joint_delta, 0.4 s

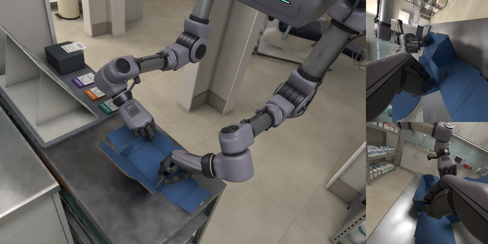R joints 9 -5 88 46 -103 -72, 391 -79 43, -24 22 -94, 8 97 21, 0, tips 15 40 123, 21 52 125, 5 53 124, -12 43 55, -28 40 51. L joints -2 -6 99 47 -72 -113, 465 82 43, 58 -21 -78, 11 98 -18, 0, tips 14 -40 124, 21 -52 125, 5 -51 125, -12 -43 56, -28 -40 51. Torso joints 658. Base. Camera 815 372 697, -58 -45 -68, -71 69 15

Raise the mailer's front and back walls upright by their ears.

R533503434504516473500t506527487i499484492m500489495r500500500l500500500 L483505483512514474500t504473487i499514493m500515491r500500500l500500500 T499 B500500500
